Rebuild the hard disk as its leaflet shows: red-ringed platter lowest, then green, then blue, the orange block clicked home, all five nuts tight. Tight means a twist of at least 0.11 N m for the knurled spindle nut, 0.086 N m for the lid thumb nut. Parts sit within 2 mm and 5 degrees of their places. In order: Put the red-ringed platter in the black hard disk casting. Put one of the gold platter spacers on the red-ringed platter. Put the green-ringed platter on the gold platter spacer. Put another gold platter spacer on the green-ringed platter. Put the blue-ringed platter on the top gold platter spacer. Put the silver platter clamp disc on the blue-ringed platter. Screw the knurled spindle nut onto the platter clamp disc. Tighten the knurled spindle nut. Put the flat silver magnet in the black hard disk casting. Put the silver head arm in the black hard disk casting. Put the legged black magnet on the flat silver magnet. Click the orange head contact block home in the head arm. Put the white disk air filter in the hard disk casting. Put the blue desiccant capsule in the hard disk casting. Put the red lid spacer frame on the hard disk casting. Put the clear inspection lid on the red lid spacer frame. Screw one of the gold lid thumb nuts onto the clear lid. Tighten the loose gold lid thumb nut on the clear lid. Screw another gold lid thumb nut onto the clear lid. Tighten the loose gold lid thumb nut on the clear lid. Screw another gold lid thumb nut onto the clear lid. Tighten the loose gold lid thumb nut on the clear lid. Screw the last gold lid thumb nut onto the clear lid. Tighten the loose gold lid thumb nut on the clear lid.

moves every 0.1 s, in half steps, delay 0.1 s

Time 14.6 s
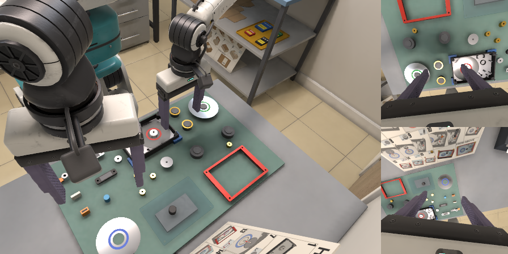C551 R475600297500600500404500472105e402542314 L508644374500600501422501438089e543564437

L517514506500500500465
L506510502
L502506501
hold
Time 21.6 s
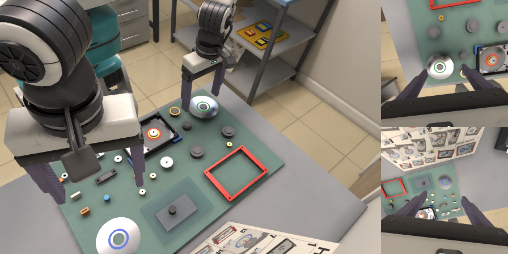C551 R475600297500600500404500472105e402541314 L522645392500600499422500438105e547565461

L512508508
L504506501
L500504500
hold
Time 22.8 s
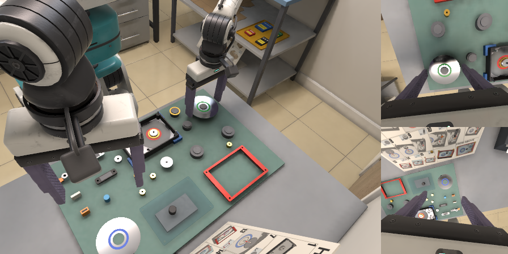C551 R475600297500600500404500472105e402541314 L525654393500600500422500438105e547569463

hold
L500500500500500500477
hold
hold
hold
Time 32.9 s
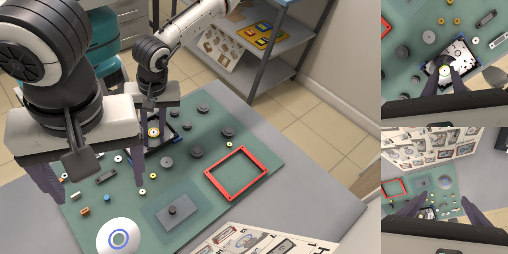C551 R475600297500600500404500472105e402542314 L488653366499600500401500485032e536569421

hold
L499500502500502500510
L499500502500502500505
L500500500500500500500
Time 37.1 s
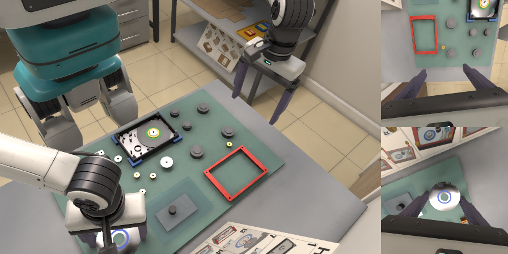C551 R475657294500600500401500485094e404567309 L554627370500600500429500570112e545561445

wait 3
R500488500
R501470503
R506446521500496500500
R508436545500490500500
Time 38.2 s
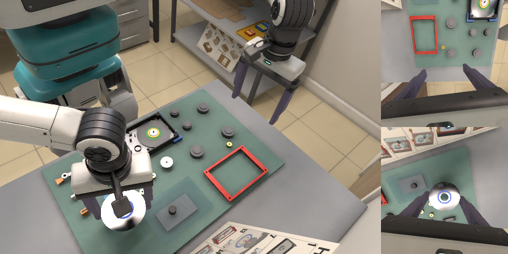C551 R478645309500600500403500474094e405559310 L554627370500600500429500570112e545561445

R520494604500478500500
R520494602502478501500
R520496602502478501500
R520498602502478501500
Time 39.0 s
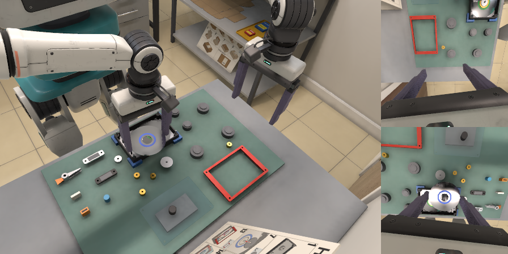C551 R486643354500600499417499444094e423555320 L554627370500600500429500570112e545561445

R508516545502490501500
R504518518
R501514504
R500508500501500498500
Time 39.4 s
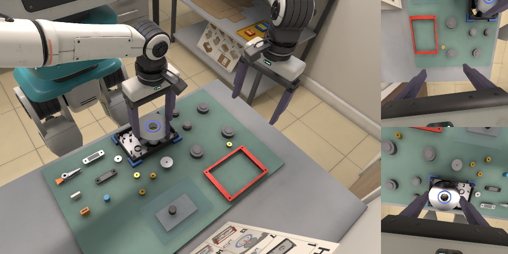C551 R488646365500600500422500438094e429556325 L554627370500600500429500570112e545561445

hold
R500500500
hold
hold
R500506500503500497500
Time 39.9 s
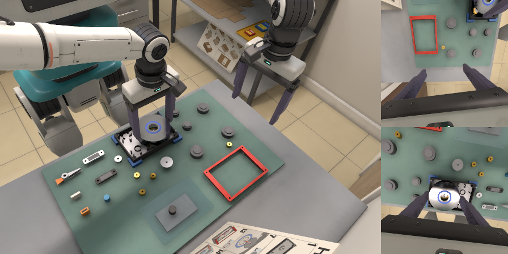C551 R488647365500600500422500438094e429557324 L554627370500600500429500570112e545561445

R500510500507500492500
R500514500508500488500
R499514502508500490500
R499514502506500494500
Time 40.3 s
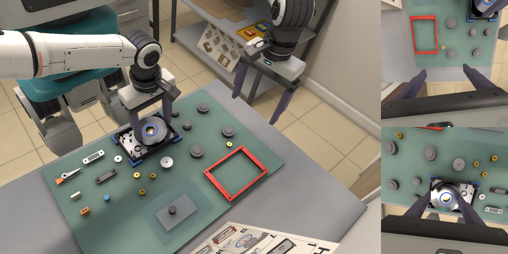C551 R488649366507600505422508438082e426558322 L554627370500600500429500570112e545561445

R500512500
R500508500500500500500
hold
hold
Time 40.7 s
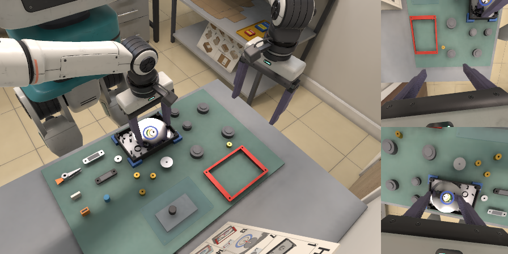C551 R488651366508599507422511438082e424560320 L554627370500600500429500570112e545561445

R500500500
R500494500
R500482500
R500470500499504502500
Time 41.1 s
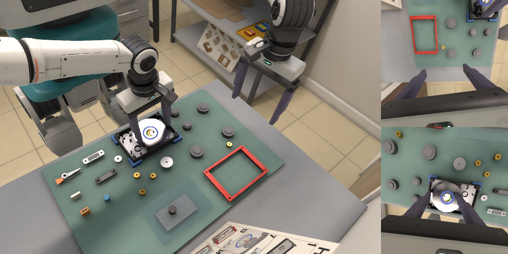C551 R488650366508599507422510438082e424559320 L554627370500600500429500570112e545561445

R497462497500512506500
R495464496502522511460
R497484497505528510460
R497502497508532507460
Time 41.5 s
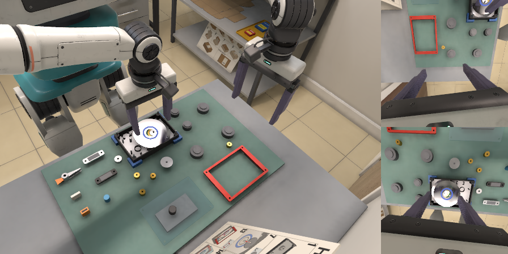C551 R488643365504600507415507448082e424556321 L554627370500600500429500570112e545561445

R495508496508532507500
R496506494508532507460
R497506497508532507479
R497506497508530507500
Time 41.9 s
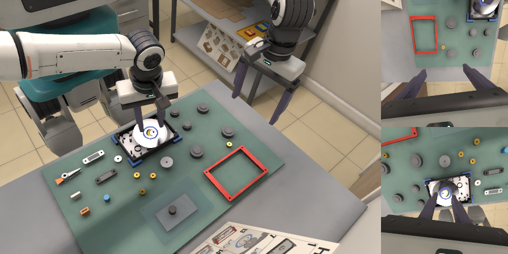C551 R487644364501599513404504471042e423558320 L554627370500600500429500570112e545561445

R497506497506526506500
R497504497504520506500
R499502497503512503500
R500502500501506503500
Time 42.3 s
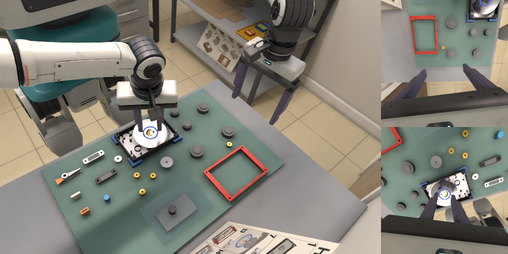C551 R486645364499599517401501488038e423560319 L554627370500600500429500570112e545561445

hold
R500500500500502500500
hold
hold
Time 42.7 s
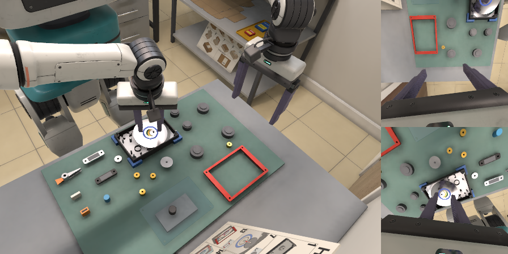C551 R486646364498598517400500491038e423560319 L554627370500600500429500570112e545561445

hold
R499510502495500503500
R501520504490500505500
R500524506487498506500
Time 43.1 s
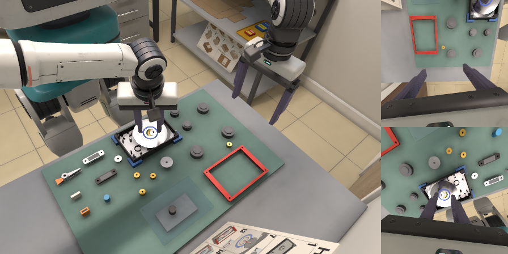C551 R486647364497599515400499491038e423560319 L554627370500600500429500570112e545561445

R501522504489498507500
R499516502e518498515
R499512502
R499508502
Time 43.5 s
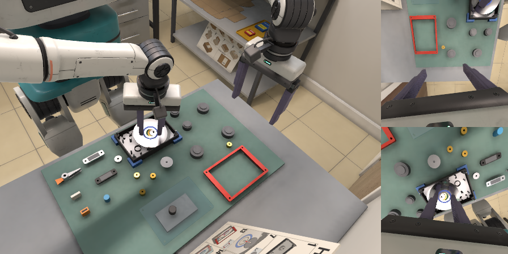C551 R486651365493599509401494490038e429560323 L554627370500600500429500570112e545561445

R499506502
R504504501
R506504502
R507504504
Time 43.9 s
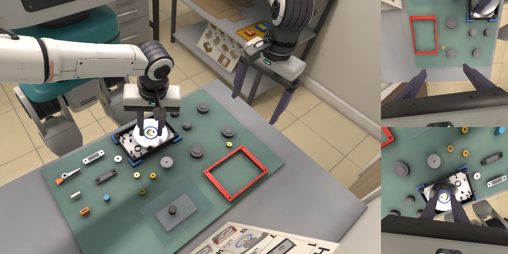C551 R486652365493599509401494490038e429560324 L554627370500600500429500570112e545561445

R509502505
R507502504
R506500502
R504486499
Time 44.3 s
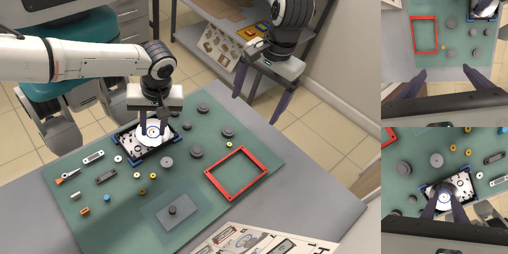C551 R488652366493599509401494490038e430561325 L554627370500600500429500570112e545561445

R503472497
R503472497
R501480498
R501486498
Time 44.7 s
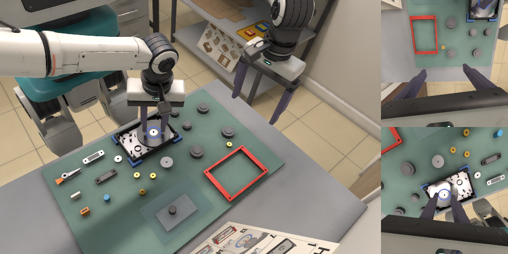C551 R489647365494599509401495490038e430558325 L554627370500600500429500570112e545561445

R500492500
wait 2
R500500500
hold
R501498498498502499500
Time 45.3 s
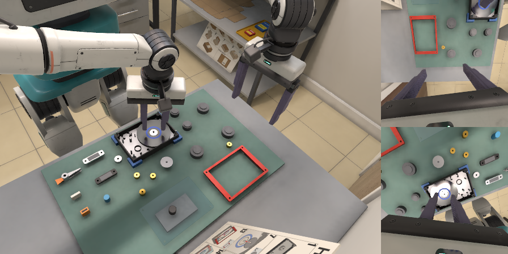C551 R489646365494599509401494490038e430558325 L554627370500600500429500570112e545561445

R506490489494506498500
R510482476491512495505
R516488459491524495500
R523500444494532498500
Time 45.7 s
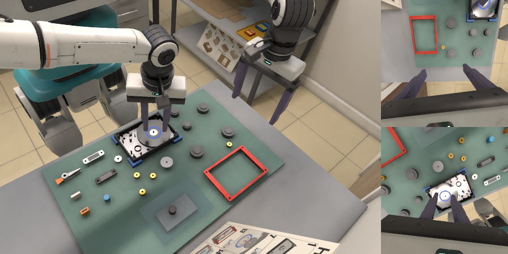C551 R491643360497600504400497501038e429555324 L554627370500600500429500570112e545561445

R528506438496536499500
R525508439494536498500
R521508444494534498500
R520508452497528497500
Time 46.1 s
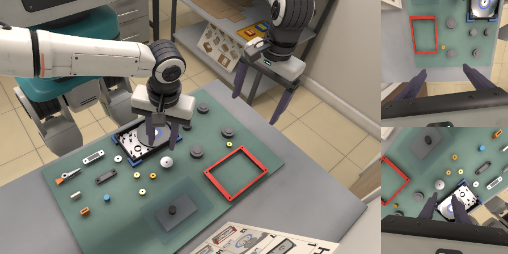C551 R496645348498600502403498524043e428556324 L554627370500600500429500570112e545561445

R513508467497520497500
R506510481498510499500
R504510493498504499500
R503508499
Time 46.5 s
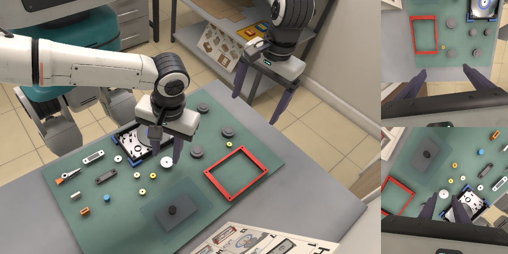C551 R498647342499600501407499537043e429558324 L554627370500600500429500570112e545561445

hold
R500500500
hold
hold
R500512500
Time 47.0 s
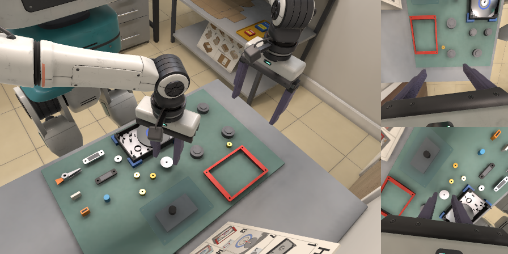C551 R498647342500600500407500537043e429558324 L554627370500600500429500570112e545561445

R502524501
R502526501
R500522500
R500514500
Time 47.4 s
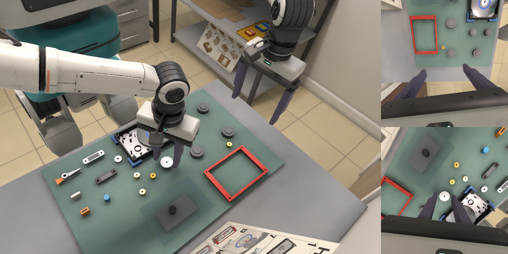C551 R499652342500600500407500537043e430561324 L554627370500600500429500570112e545561445

R500508500
hold
hold
R500500500500500500477
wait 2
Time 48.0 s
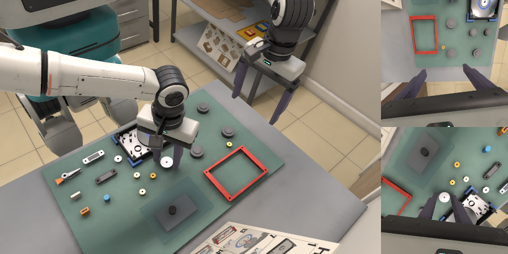C551 R499653342500600500407500537043e430562324 L554627370500600500429500570112e545561445

hold
hold
hold
R500498500
R500492500
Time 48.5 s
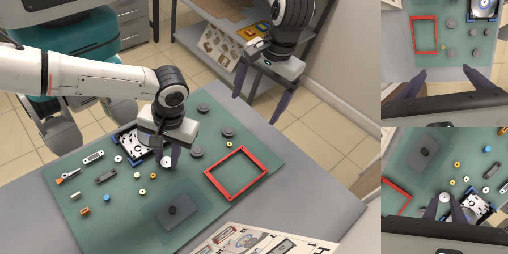C551 R499653342500600500407500537032e430562324 L554627370500600500429500570112e545561445

R499482504500502500500
R492464516500512500500e495466503
R487454533500522500500
R480468548500530500500
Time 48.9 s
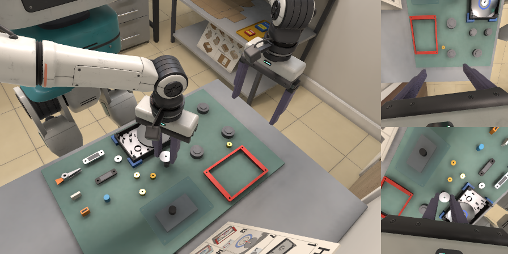C551 R497646346500600500411500545032e429556324 L554627370500600500429500570112e545561445

R475490555502536501500
R474500559502538501500
R474502559502536501500
R475506555500534500500
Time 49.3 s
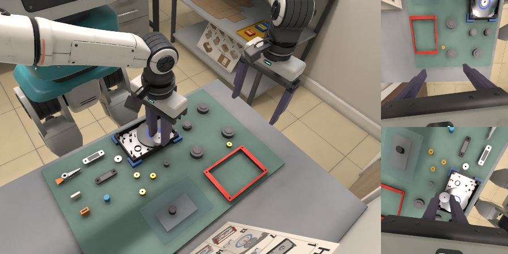C551 R491645358500600500426500567032e429551326 L554627370500600500429500570112e545561445

R480510548499530502500
R487516532502520501500
R495518515502510501500
R499514504
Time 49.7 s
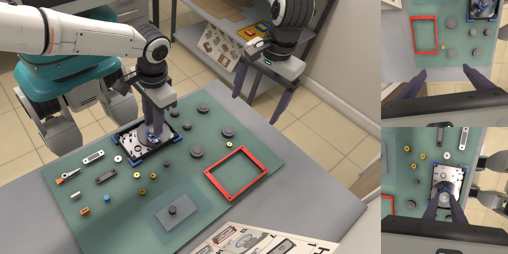C551 R488648365500600500437500578032e430550328 L554627370500600500429500570112e545561445

R499508502
R500504500
hold
hold
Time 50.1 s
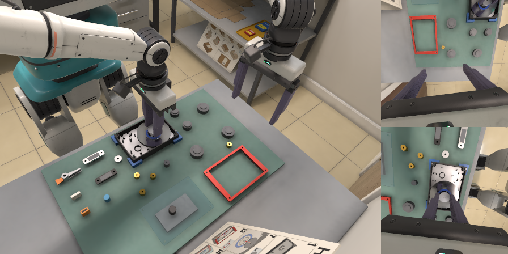C551 R488649366500600500438499578032e431551328 L554627370500600500429500570112e545561445

hold
R498504499
R500510500
R500512500
R500512500
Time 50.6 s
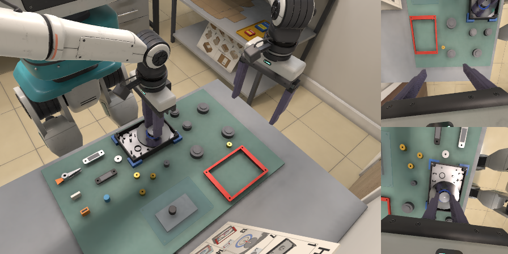C551 R488651366500600501438499578032e431552328 L554627370500600500429500570112e545561445

R500510500
hold
R500502500
hold
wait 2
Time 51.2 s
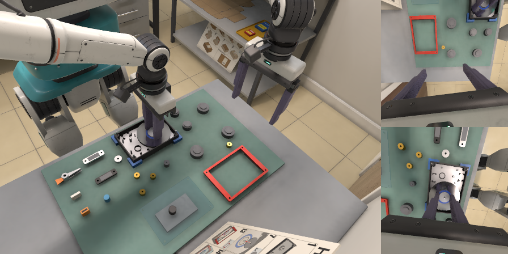C551 R488653366500600500438499578032e432553328 L554627370500600500429500570112e545561445

R500500500500500500510
R500500500500500500506
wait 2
R500494500
R500482500
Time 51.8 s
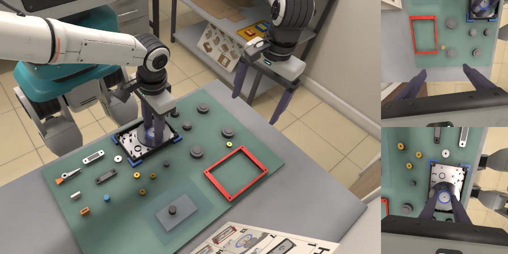C551 R488653366500600500438499578041e432553328 L554627370500600500429500570112e545561445

R489468488
R467458468
R446464448500500500492
R432482433e424476455
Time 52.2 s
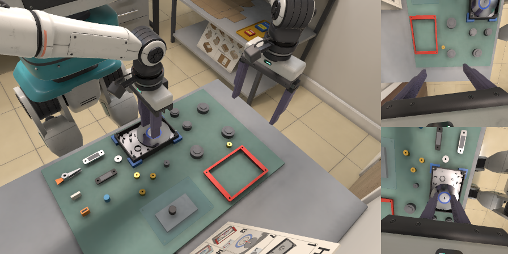C551 R483645361500600500438500578030e423548322 L554627370500600500429500570112e545561445

R429500429e423484459
R435508436
R451512452
R471516473
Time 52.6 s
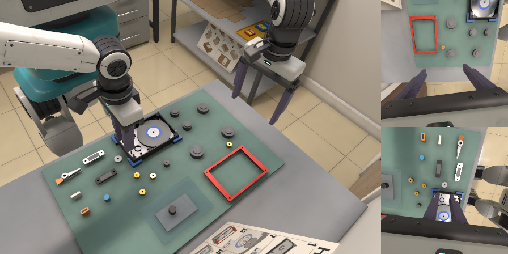C551 R470645348500600501438500578030e410546316 L554628370500600500429500570112e545561445

R489516490
R497510497
hold
R500502500
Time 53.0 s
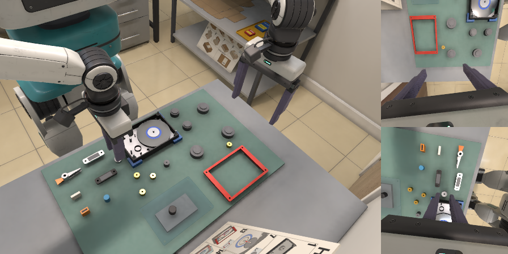C551 R467648344500600501438500578030e406547313 L554627370500600500429500570112e545561445

hold
hold
hold
R500512500
R500526500
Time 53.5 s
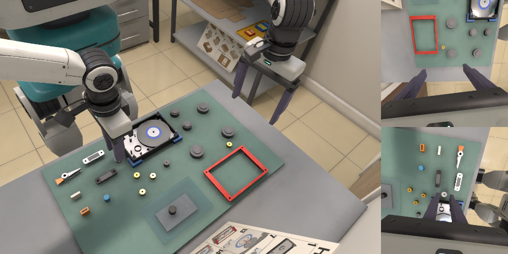C551 R467648344500600500438500578030e407547313 L554627370500600500429500570112e545561445

R500530500
R502528501
R502520501
R500514500
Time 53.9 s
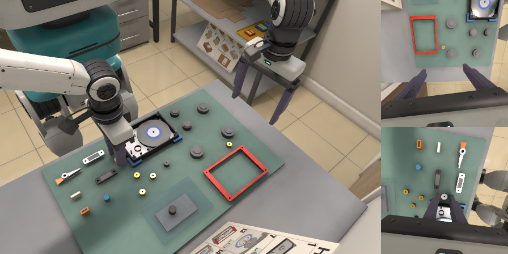C551 R467654344500600500438499578030e408550313 L554627370500600500429500570112e545561445

R500508500
R500504500
hold
R500500500500500500471
hold
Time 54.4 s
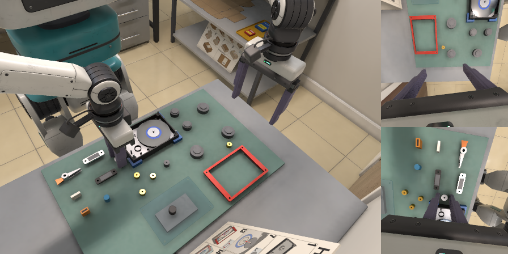C551 R467656344500600500438500578030e409552313 L554627370500600500429500570112e545561445

hold
hold
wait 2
R500498500
R500490500
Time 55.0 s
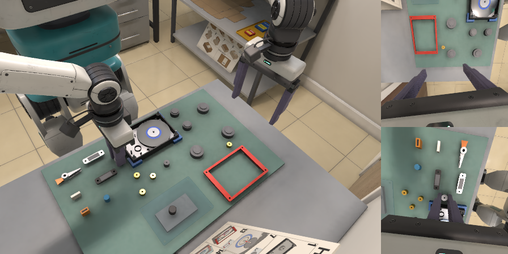C551 R467656344500600500438500578018e409552313 L554627370500600500429500570112e545561445

R500478500
R500464500
R500454500
R500456500
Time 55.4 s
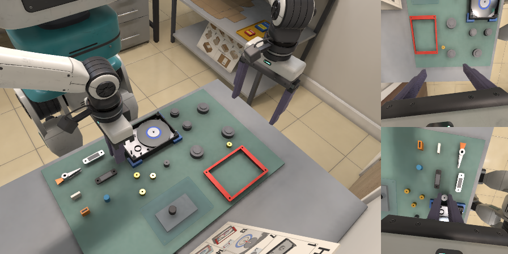C551 R467651344500600500438500578018e408549313 L554627370500600500429500570112e545561445

R498464499
R500476500e494482504
R500486500
R500492500
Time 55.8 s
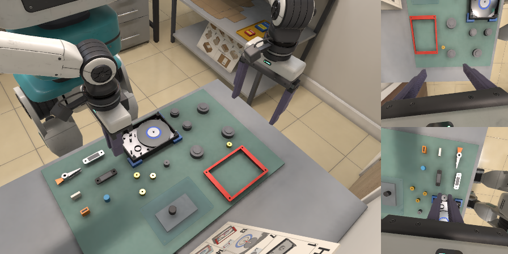C551 R467643344500600500438500578018e405545314 L554627370500600500429500570112e545561445

R501494498500496500500
R501498498500472500500
R500500500500444500500
R500500500500426500500
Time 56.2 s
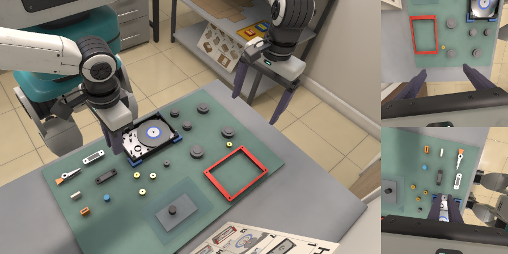C551 R467642344500600500431500572018e405545314 L554627370500600500429500570112e545561445

R500500500500416500500e497510495
R500502500500410500500
R500500500500408500500
R500500500500410500500
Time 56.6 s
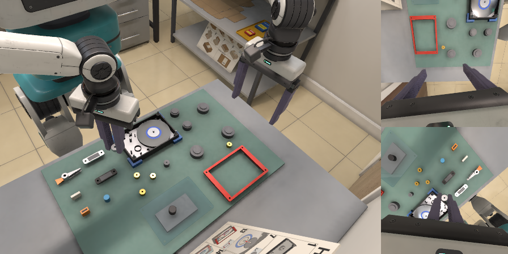C551 R467642344500600500402500519018e404547312 L554627370500600500429500570112e545561445

R500500500500412500500e499508497
R500500500500426500500
R501500503500444500500
R511502510500462500500
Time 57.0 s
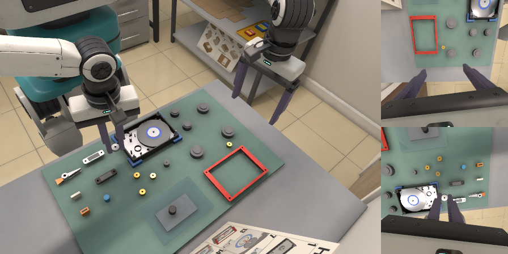C551 R467642344500600500410500457018e404550312 L554628370500600500429500570112e545561445

R525504521500474500500
R538504532500472500500
R546504539500468500500
R549504542500466500500e555506525
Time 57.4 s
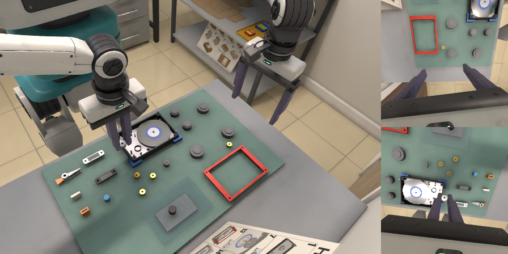C551 R472643348500600500424500435018e410552313 L554627370500600500429500570112e545561445

R552504541501464498500e556506529
R552506541501464498500
R549506542501466498500
R542508538501470498500
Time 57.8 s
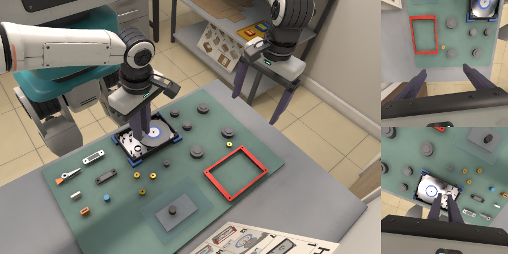C551 R483644357499600500444500417018e422554320 L554627370500600500429500570112e545561445

R537510529499474497500
R525514519498484499500
R514516509500492500500
R503512503
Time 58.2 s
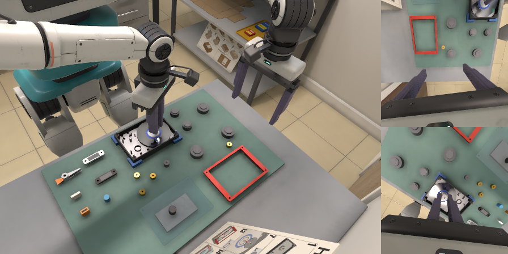C551 R490646364500600500461499408018e430557325 L554627370500600500429500570112e545561445

R500506500
hold
R500502500500500500500
hold
